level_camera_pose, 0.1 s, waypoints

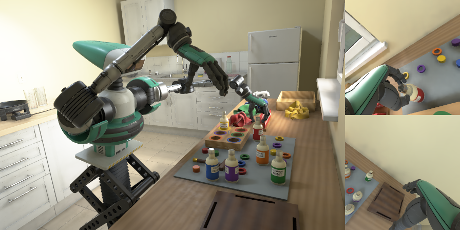R 85 129 694, -1 100 1, 88 1 -47, 96, tips 15 -12 123, 21 106 124, 4 106 125, -13 107 122, -28 104 102. L 407 390 1166, 1 100 -1, -95 1 31, 30, tips 15 -24 124, 23 -70 125, 7 -70 125, -10 -40 66, -22 -39 60. Base. Camera 509, -2 27 96, 100 8 0
R521532424499600501588501453096t500500500i500500500m500500500r500500500l500500500 L602597541501600499405501531030t500500500i500500500m500500500r500500500l500500500 B500500500

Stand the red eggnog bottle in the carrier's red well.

R521532423500600500588500453096 L602597541500600499405500531022t500495500i500505500m500505500 B500501500
